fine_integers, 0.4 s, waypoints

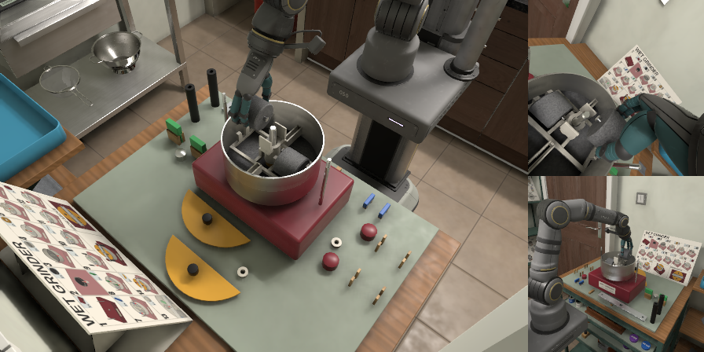R 527 -47 258, -7 -2 -100, 100 2 -7, 51, tips 12 6 104, 18 69 105, 4 70 105. Base. Camera 949 332 828, -45 -38 -81, -65 76 0
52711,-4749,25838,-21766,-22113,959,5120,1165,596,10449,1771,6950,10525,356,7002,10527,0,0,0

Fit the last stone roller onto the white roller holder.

52655,-5276,22011,-21807,-22108,985,3713,1377,4091,9655,1683,4729,10049,376,5665,10239,2,2,-1
